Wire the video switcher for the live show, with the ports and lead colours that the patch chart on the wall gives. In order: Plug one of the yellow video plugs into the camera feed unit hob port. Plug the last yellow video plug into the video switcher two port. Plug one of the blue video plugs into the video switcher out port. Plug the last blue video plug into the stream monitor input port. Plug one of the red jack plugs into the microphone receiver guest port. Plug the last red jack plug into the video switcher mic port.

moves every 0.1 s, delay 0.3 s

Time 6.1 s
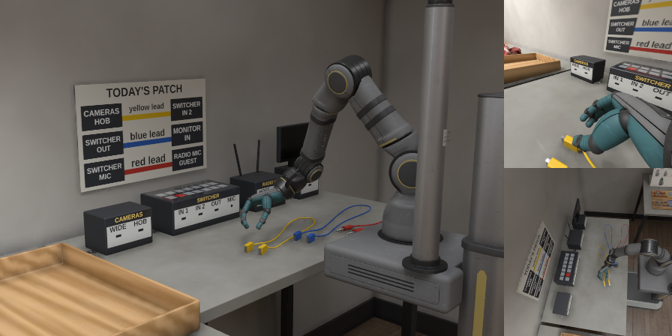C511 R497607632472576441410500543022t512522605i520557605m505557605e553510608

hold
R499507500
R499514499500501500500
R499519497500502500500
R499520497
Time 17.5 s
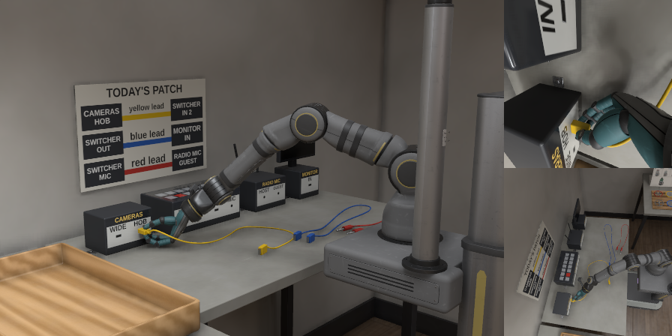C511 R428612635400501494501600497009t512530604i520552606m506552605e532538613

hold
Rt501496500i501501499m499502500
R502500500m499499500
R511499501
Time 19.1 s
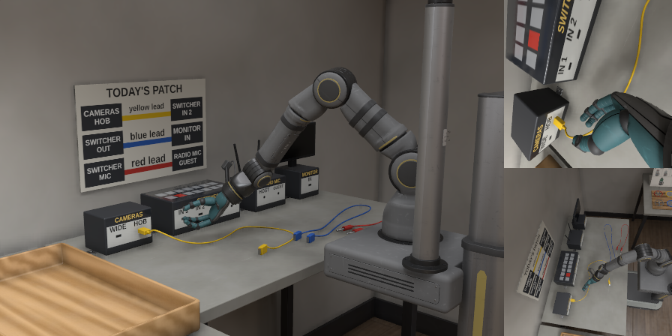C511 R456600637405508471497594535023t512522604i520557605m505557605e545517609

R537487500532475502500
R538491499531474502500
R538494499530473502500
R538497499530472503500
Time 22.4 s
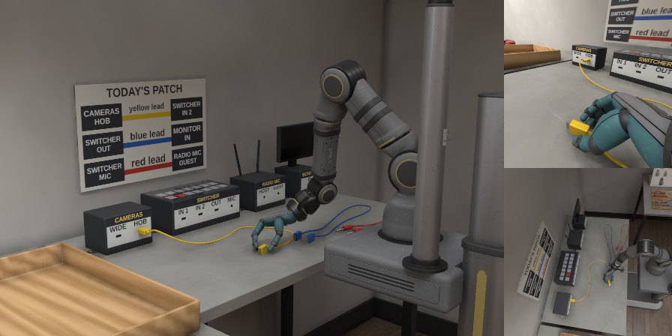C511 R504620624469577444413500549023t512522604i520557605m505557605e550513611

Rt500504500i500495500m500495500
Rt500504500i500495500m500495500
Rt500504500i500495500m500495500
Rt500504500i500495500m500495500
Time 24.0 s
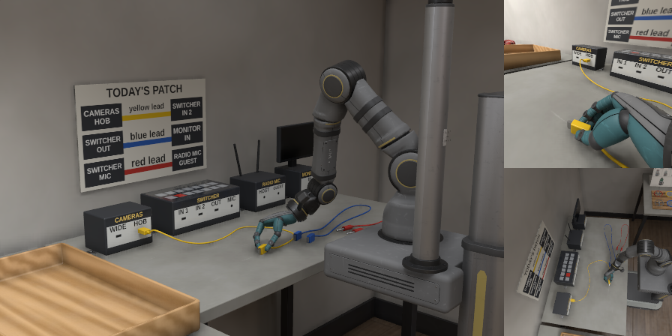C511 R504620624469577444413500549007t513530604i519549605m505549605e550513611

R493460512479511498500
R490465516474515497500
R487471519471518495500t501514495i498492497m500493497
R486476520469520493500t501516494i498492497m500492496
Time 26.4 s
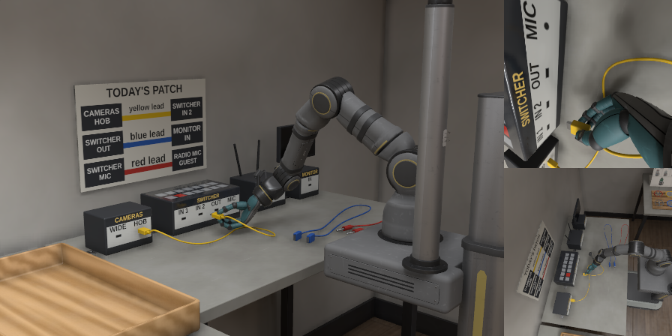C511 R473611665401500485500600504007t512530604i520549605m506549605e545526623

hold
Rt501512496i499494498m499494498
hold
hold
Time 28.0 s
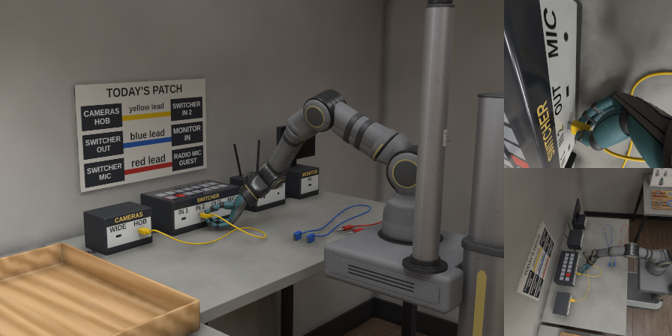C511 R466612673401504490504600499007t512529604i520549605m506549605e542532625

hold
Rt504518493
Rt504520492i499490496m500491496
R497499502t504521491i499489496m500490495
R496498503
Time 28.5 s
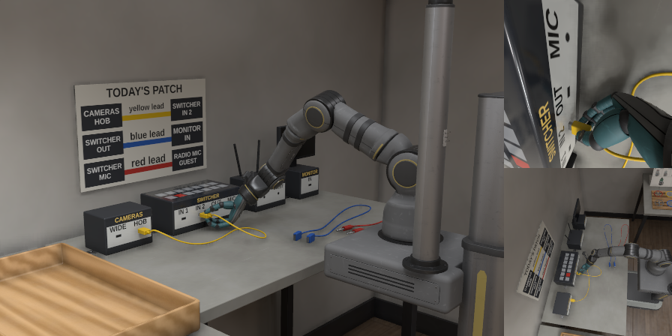C511 R466612673401504490504600499006t511530604i519549605m504549605e542532625

R495498504
R494497505
R493497506
R493497506
R493497507501501501500
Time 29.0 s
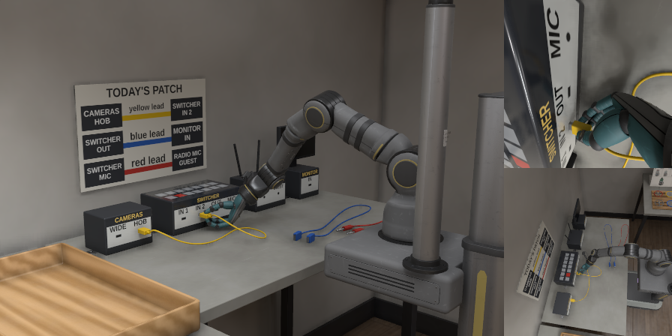C511 R465612673401504489505600499006t511530604i520549605m505549604e542532625

R492497507
R491497508
R491497507
hold
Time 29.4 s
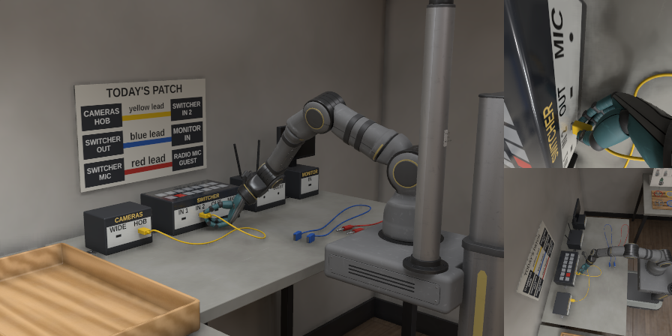C511 R465612674401505489505600499006t510531604i520549605m505550604e542533625

hold
hold
hold
R496497503
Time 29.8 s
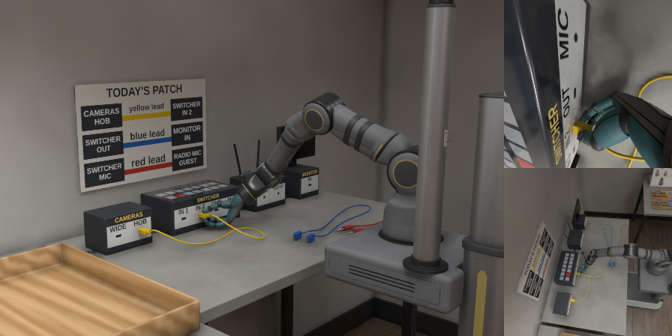C511 R464612675401504490505600499006t509531603i520549605m505550604e541534626

R499498501
R501498499
R502499498
R502499498
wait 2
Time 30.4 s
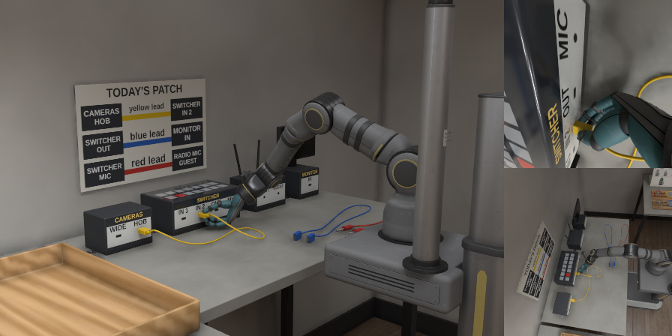C511 R464612674401504490504600499006t510531603i520550605m505550605e542533626

hold
hold
Rt501511496i499494498m500494498
R501499500t499500500i500499500m500499500
Rt500499500i500501500m500501500
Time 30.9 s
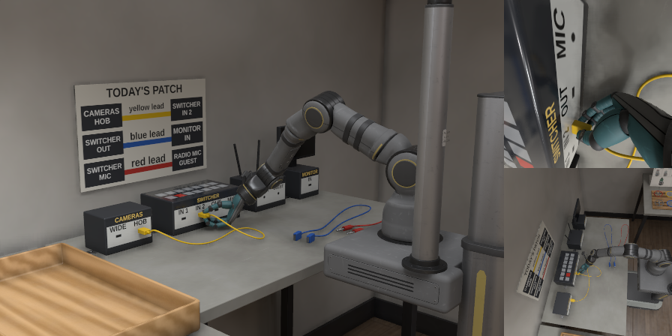C511 R464612674401504490504600499007t511531604i521550606m505551605e542533625

Rt500498500i500501500m500501500
R500499500i500502499m500502499
Rt500498500i500502500m500502500
Rt500497500i499503500m500503500
hold
R502499501t501497500m500501500
R511498502e501496498
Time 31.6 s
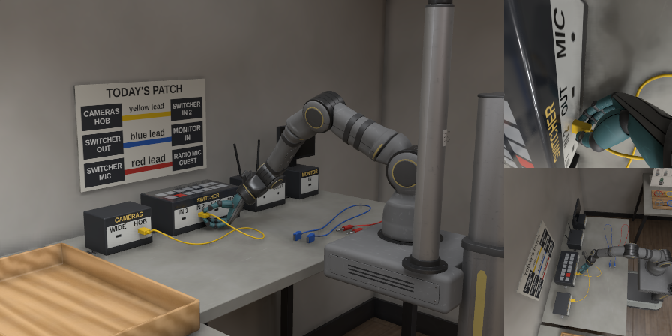C511 R464612674401504490504600499012t511528604i521553605m505553605e542533625

R521497503t501496501i500502500m500502500
R531495503501498500500
R537492504504496500500
R543486503510491501500t501499500
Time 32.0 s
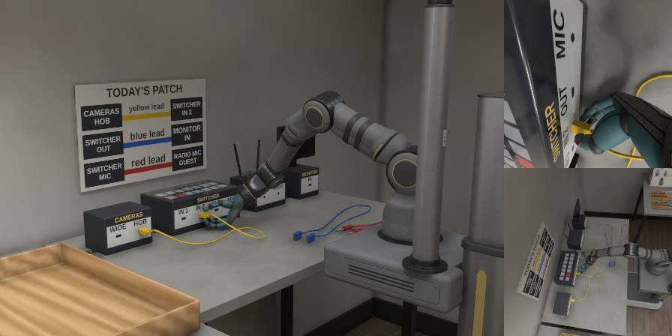C511 R465612674401504490504600499017t512525604i520555606m506555605e542532625

R547481502517486502500
R549477500523481502500
R546475498526478503500
R543475496528477503500
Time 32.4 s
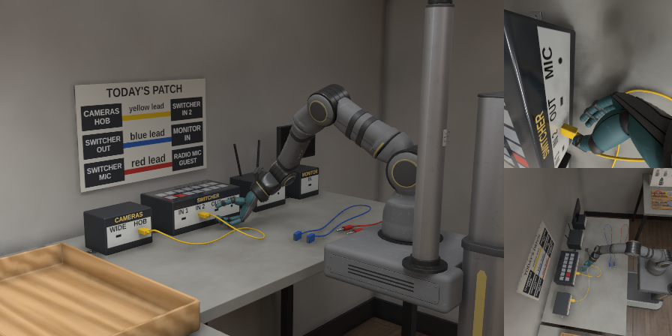C511 R475610675401504487504600504022t512522605i520557606m506557605e545528625

R540477495529476504500
R538479494530476504500
R536481493530476505500
R535484492530476505500e514487495
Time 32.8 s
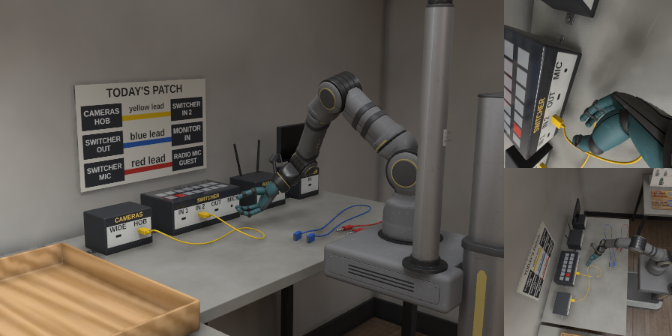C511 R490602674406508468498595530022t513522604i520557606m506557605e552520624

R534487491530476505500
R533490491529475505500
R532492491529475505500
R532494491529475506500
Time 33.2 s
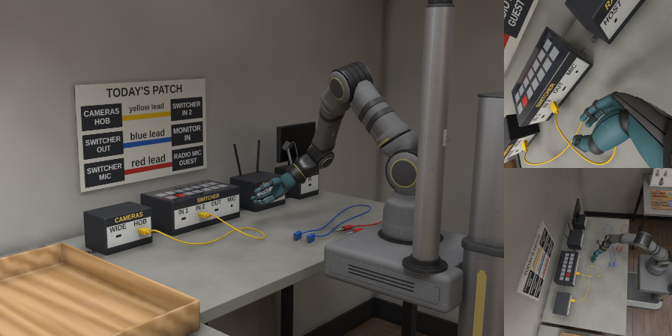C511 R502597671416518449483581557022t513522604i520557606m506557605e558514623

R531496490530475506500
R531499489530475505500
R530501488530475505500
R529504488529475504500
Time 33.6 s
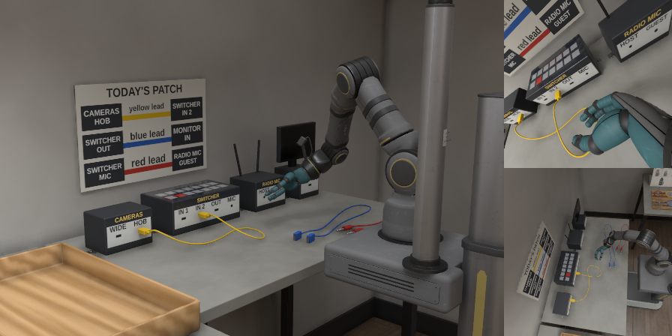C511 R513594667430532437462558572022t513522604i520557606m506557605e561511622

R527506488529475503500
R525511488529475503500
R523516487529475502500
R518525486526478502500
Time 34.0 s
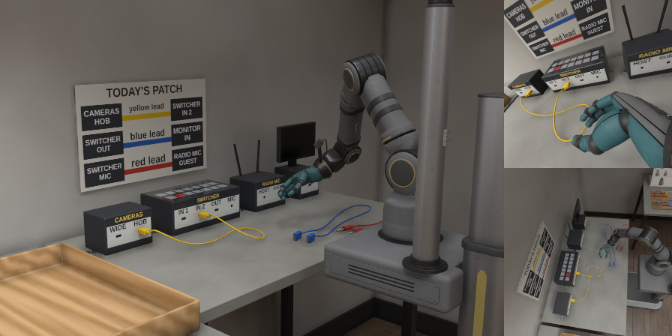C511 R523595663445551433440531573022t513522604i520557606m506557605e565509621

R512531486523481501500
R505534488515487501500e488512511
R501532491
R499522494
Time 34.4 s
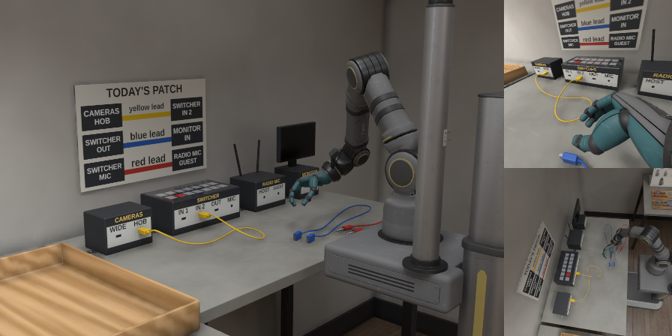C511 R531600659461570440421508561022t513522604i520557606m506557605e567509622

R499512497
R500505499501500500500
hold
hold
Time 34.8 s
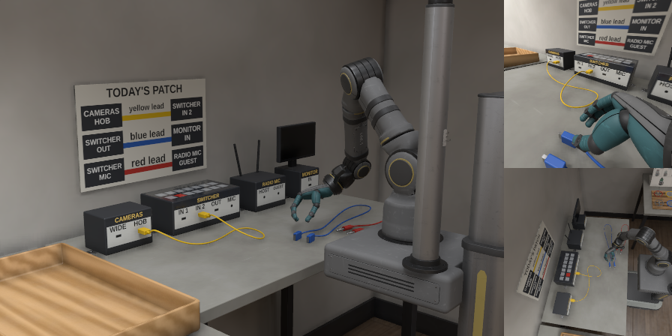C511 R532611656467577445415500553022t513522604i520557606m506557605e563513626

R500500500
R499501500
R498506498
R496513495500501500500
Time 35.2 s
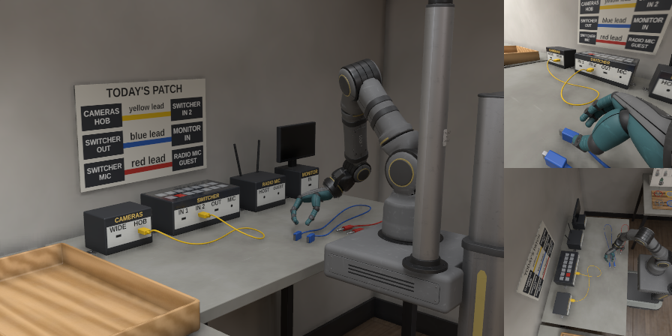C511 R532612656467577446415500553022t513522604i520557606m506557605e563513626

R495516493
R495517493
R495516493
R496515494
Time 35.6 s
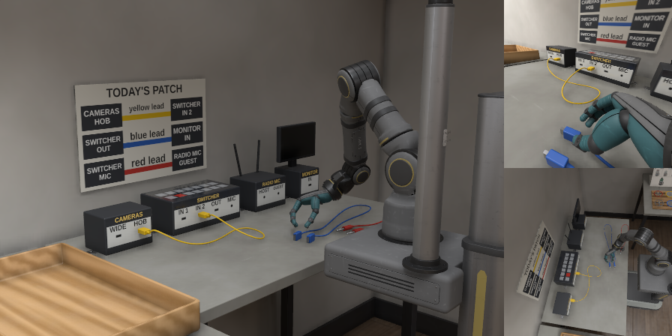C511 R531615655466577446415500553022t513522604i520557606m506557605e562514627

R497510495
hold
hold
Rt500503500i500496500m500497500
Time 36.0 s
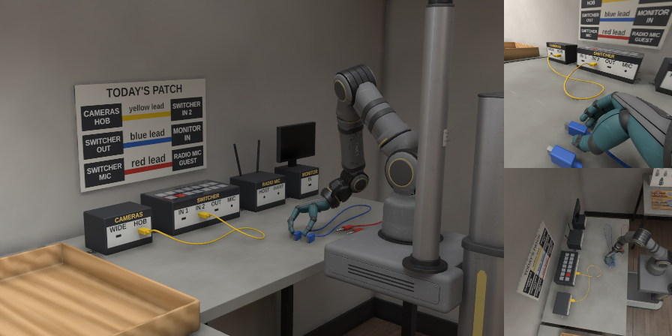C511 R530619653466577446415500553022t513522604i520557606m506557605e561516628

Rt500505500i500494500m500495500
Rt500505500i500494500
Rt500505500i500493500m500495500
Rt500504500i500493500m500495500
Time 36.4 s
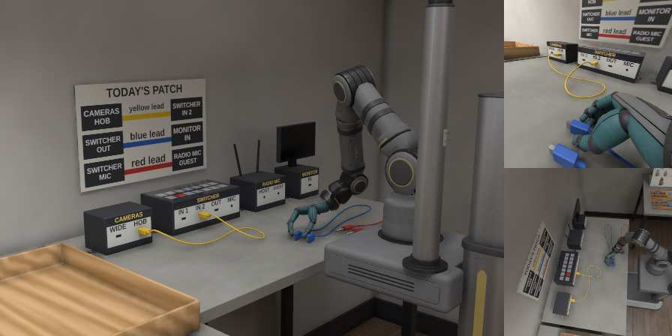C511 R529620652466577446415500553020t513523604i520555606m506556605e560517629

Rt500504500i500493499m500495500
Rt500499500i500499499m500495500
Rt500504499i499495499m499499500
Rt501513496i498492498m499496498
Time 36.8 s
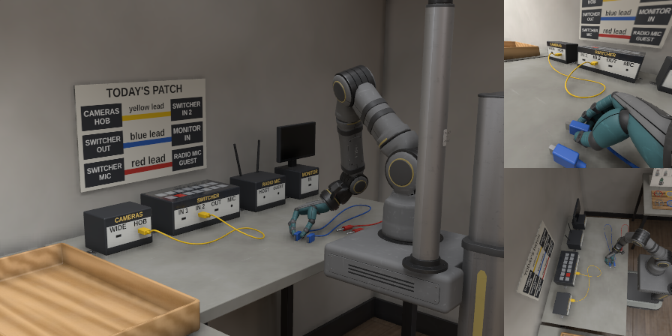C511 R529620652466577446415500553009t513527605i521549606m506550605e560517629

Rt502520492i497489496m499494496
Rt502522492i497488495m499492496
Ri497488495m499491496
hold
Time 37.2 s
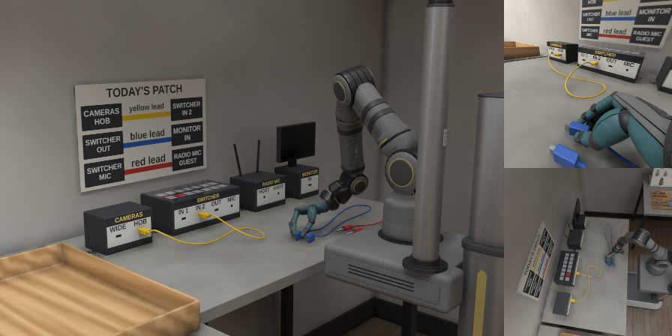C511 R529620652466577446415500553008t513528605i521547606m505549605e560517629

hold
R500491501
R499480501499501500500
R497467502495503500500t503518494i498489496m500493497
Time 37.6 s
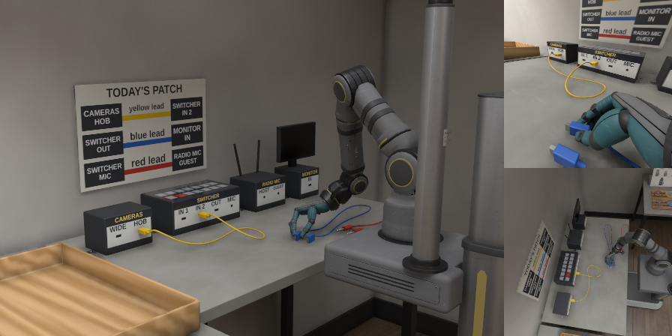C511 R529620652466577446415500553006t512529604i520547606m505549605e560517629

R493460504490505499500t503515495i498490496m500494497
R487460507483509498500
R482464510477513497500
R479471512473517496500t503517494m500493497
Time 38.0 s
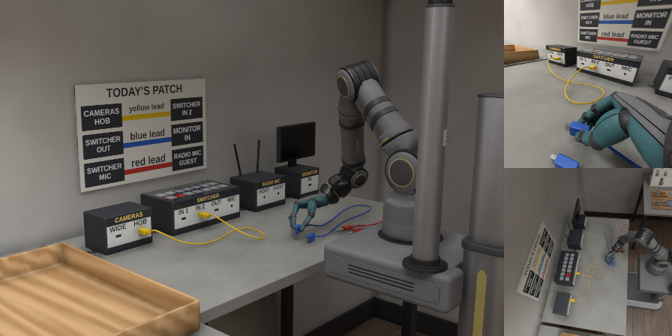C511 R529613652465576445416501555007t512528605i520547606m505549605e562514626

R478478512472521495500t503519493i497489496
R478483512472524495500t503521492i497488495m499491496
R478488511472525494500
R479491511472526494500i498487495
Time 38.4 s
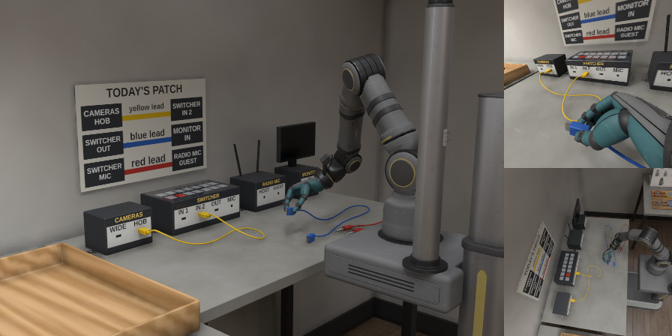C511 R523602655459563434425518564007t512528605i520547606m506549605e564510621

R480493511472527493500e493500494
R480495510473528493500
R481497510473528493500
R481500509473528493500
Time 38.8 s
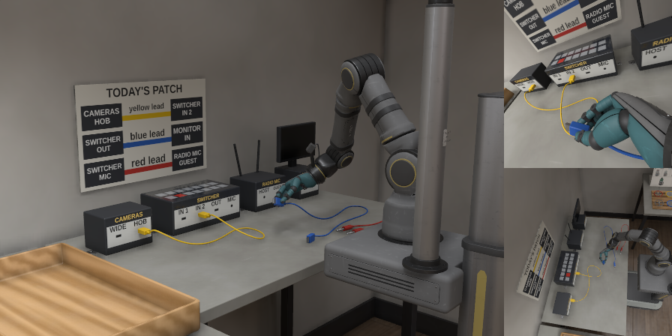C511 R516598658444545430446543572006t512528605i521547606m505549605e564509620

R481502509473527493500
R481505509473527493500
R481507509473527493500
R480509510472527493500
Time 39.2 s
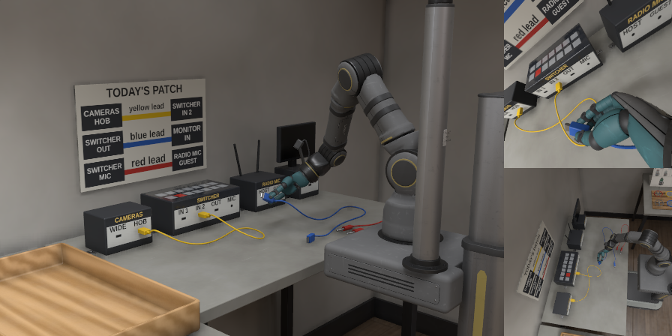C511 R509596662427530439471568568006t512528605i521546606m505549605e561509619

R478512510472526494500
R477517512471526495500
R475521513471525496500
R471525516471524497500
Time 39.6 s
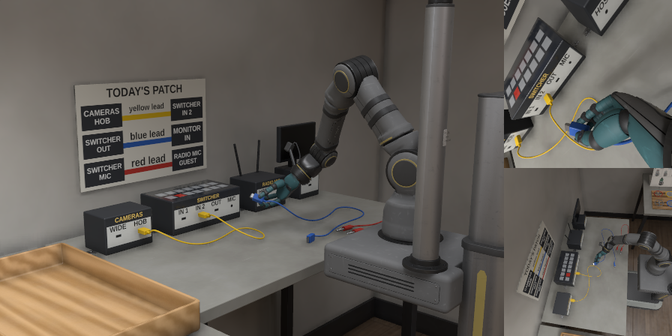C511 R503598665413520455494587549006t512528605i521546606m505549605e559511618

R468529519471523498500
R464529524474520499500
R462526527478516500500e478540519
R465518527485511500500
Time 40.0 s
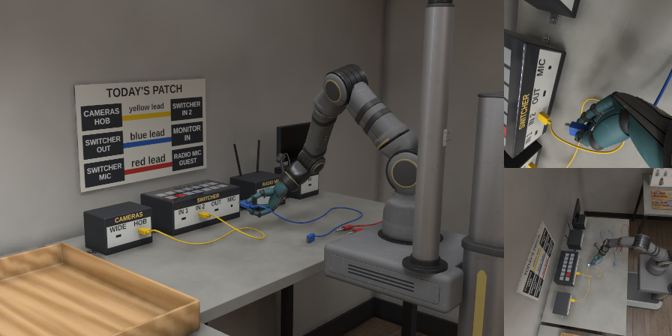C511 R494605670404512474507598520006t512528605i521546606m505549605e554516621

R471510524
R481504517496503500500
R490501510
hold
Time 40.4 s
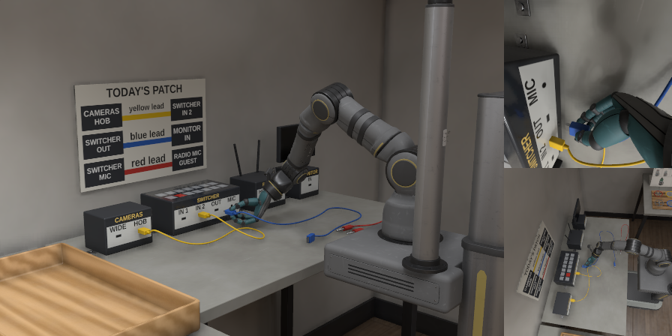C511 R482613680401508488509599495006t512528605i521546606m505549605e546530628

Rt504515495i497490496m500494497
hold
hold
R500500501499501501500m500494497
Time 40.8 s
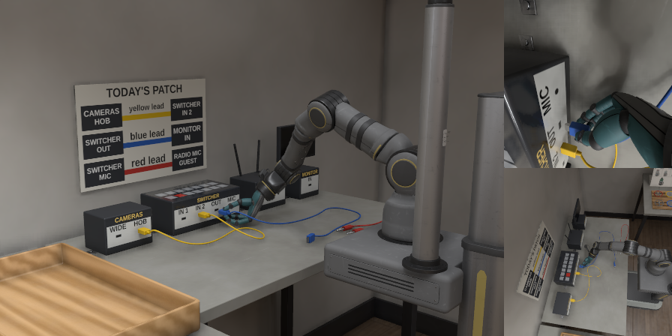C511 R479613682401508489509599493006t512528605i521546606m505549605e545533630

R500500501497500502500
R500500502496500503500
R500500502495499503500
R498500503
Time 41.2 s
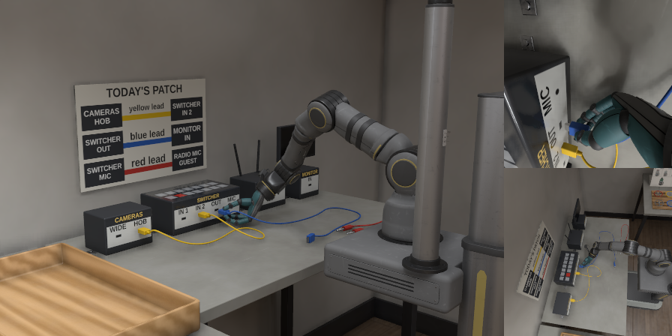C511 R479613682401507490508599493007t513528605i521546606m505549605e545533630

R497499503
R496499504
R496499505
R496499505
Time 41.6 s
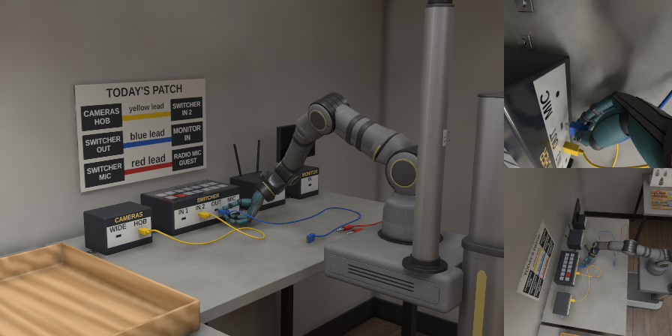C511 R479613683401504489506599488007t513528605i521546606m505549605e546534631

R496499505
hold
Rt504518493i496488495
R498499502t504520493m500493497
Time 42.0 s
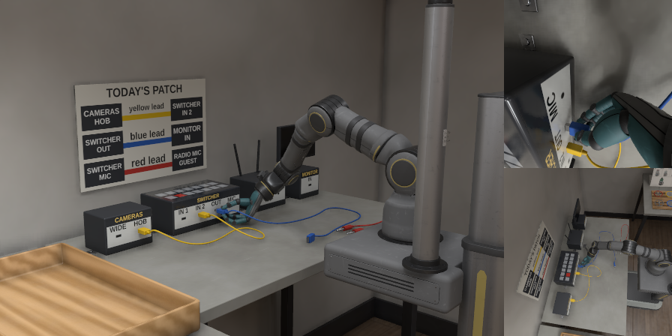C511 R477613684401504488506599488007t512528605i521546606m505549605e546536632

Rt505522491i496487494m500492496
hold
Rt505521492
Rt506523490i498486494m499491496
R497499502t506524490
R496498503i497485494
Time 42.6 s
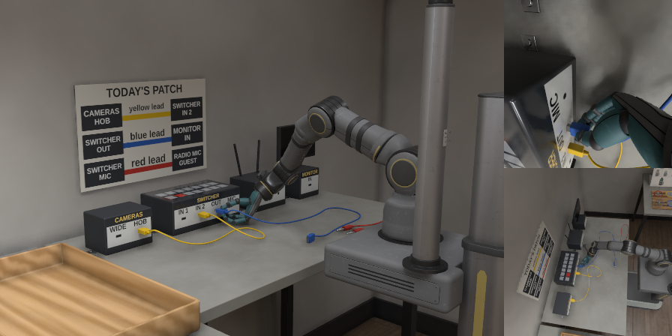C511 R477613684401504488506599488006t512528604i519546606m506548605e546536633

R495498504
R494498505
R493498504
R493498504
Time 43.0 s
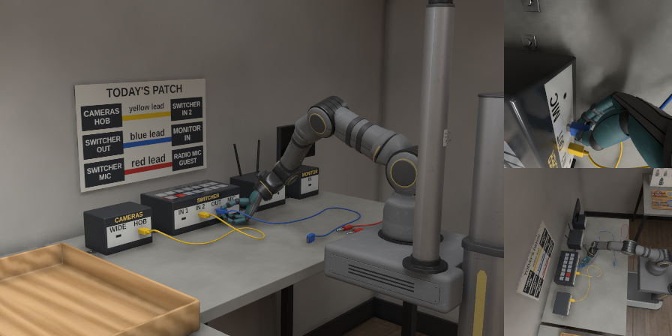C511 R477613684401504488506599488006t512529604i520546606m506549605e546537633

R492498504
R491498505
R491498505
R490498506
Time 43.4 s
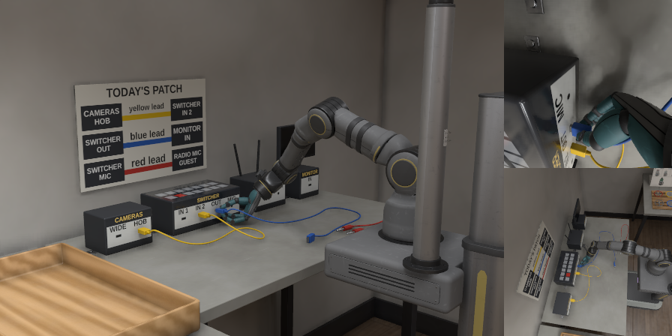C511 R476612685401504488506599488006t510529604i516547606m506548605e545537633

hold
Rt509524490m499490495
Rt506523490
hold
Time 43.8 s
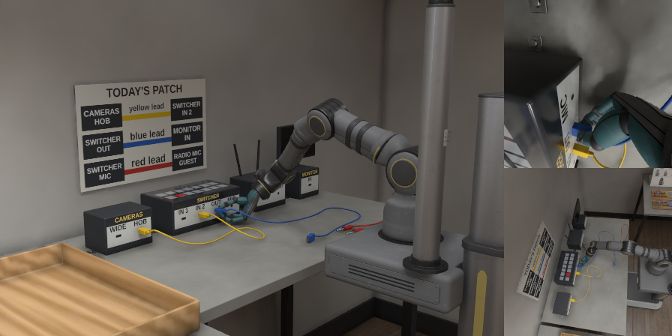C511 R475613686401504488506599488006t509529604i516547606m506549605e545539634

hold
R497498501
R499499499
R501499497
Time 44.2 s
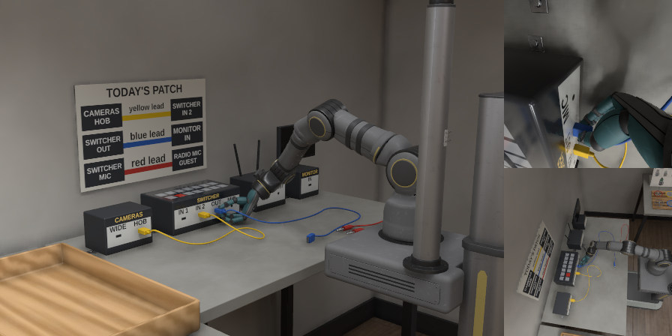C511 R475613686401504488506599488005t508530604i516548606m506549605e545539634

R502499497
R502499497
hold
hold
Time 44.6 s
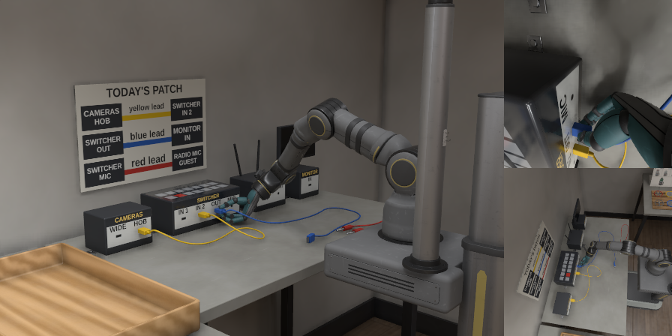C511 R476613686401504489505599488006t509530604i516547606m507549605e545538633

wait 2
Rt502512496i501491497m499495498
R500500499t499500500i500499500m500499500
Rt500499500i499501500m500501500
Rt500499500i499502500m500502500
R500499500t500499499m500502499
Rt500498500i499503500m500503500
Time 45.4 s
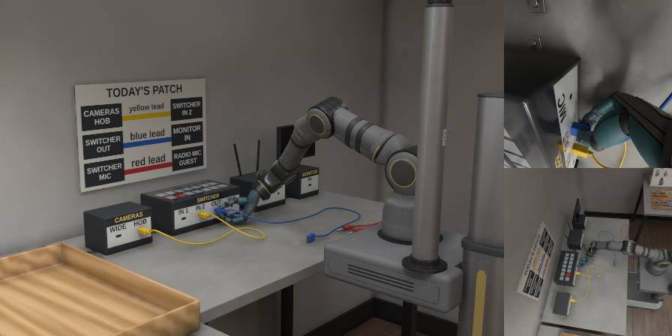C511 R476613686401504489505599488007t510528604i517548607m507550605e545537633

Rt501495500i500508500m500505500
Rt502496500i502507499m499503500
Rt502498500i502504499
Rt502500500i503501499
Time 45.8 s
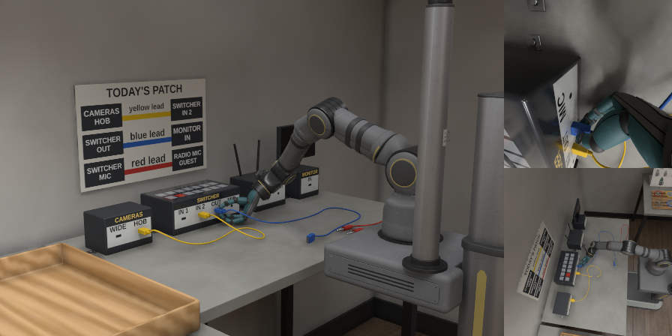C511 R476612685401504489505599488012t510526604i516550607m507552605e545537633

R506499501
R516498502
R526496503499500500500t500498500i501502500m500502500
R534494503498501499500t500498500
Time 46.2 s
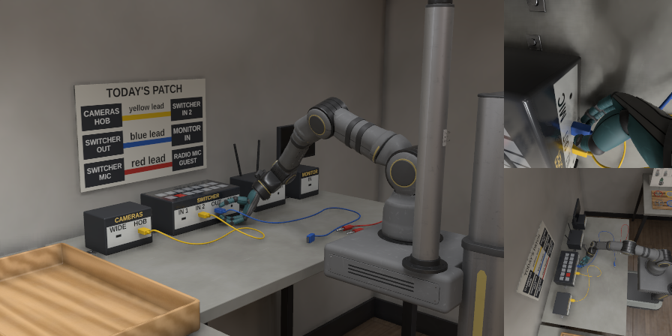C511 R476612686401504489505599488020t512523604i518556606m506555605e545537633

R540489500495501496500
R546482494490502491500e510474491
R550476485484504486500e510469484
R550472477479505481500
